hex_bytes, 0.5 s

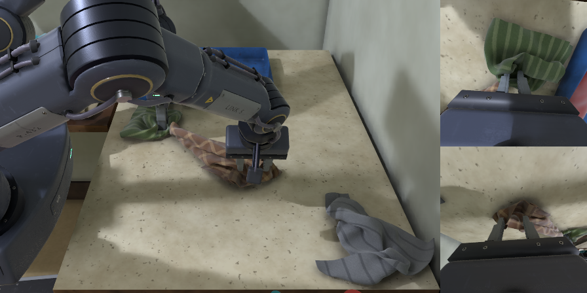R 67 562 710, 1 89 46, -100 0 2, 40. L -137 593 912, 0 100 0, 1 0 100, 16. Base. Camera 611, 0 59 81, 100 0 0

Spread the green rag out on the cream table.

76D7D15CD854959A18A23800800800800800800DA0800800800
